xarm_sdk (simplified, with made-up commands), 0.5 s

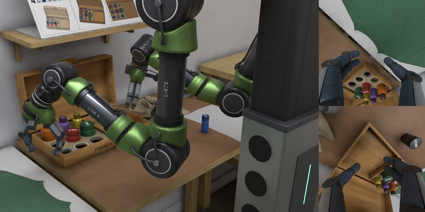R 553 -7 954, 14 19 -97, -79 61 1, 53, tips 0 -36 145, 12 35 146, -12 34 146. L 420 399 952, 3 -4 -100, 70 71 -1, 56, tips 0 37 145, 12 -36 147, -12 -36 147. Base. Camera -590 818 1527, 70 -59 -39, -64 -77 1
right.set_servo_cartesian([552.7, -7.4, 954.0, 179.6, 13.6, -127.8])
right.set_gripper_position(359)
right.move_thumb(0.0, -35.8, 145.1)
right.move_index(11.5, 34.5, 146.3)
right.move_middle(-11.5, 34.3, 146.4)
left.set_servo_cartesian([420.2, 399.2, 952.4, -179.5, 3.0, 135.2])
left.set_gripper_position(378)
left.move_thumb(0.0, 37.0, 145.2)
left.move_index(11.5, -36.1, 146.7)
left.move_middle(-11.5, -36.2, 146.8)
base.move(0.0, 0.0, 0.0)

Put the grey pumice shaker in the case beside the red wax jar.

right.set_servo_cartesian([550.7, -127.3, 948.0, 180.0, 17.0, -129.5])
right.set_gripper_position(368)
right.move_thumb(0.0, -35.7, 145.2)
right.move_index(11.5, 35.7, 146.3)
right.move_middle(-11.5, 34.9, 146.4)
left.set_servo_cartesian([420.2, 399.0, 952.4, -179.5, 3.0, 135.3])
left.set_gripper_position(377)
left.move_thumb(0.0, 37.5, 145.2)
left.move_index(11.5, -36.4, 146.6)
left.move_middle(-11.5, -36.5, 146.7)
base.move(0.0, 0.1, 0.0)
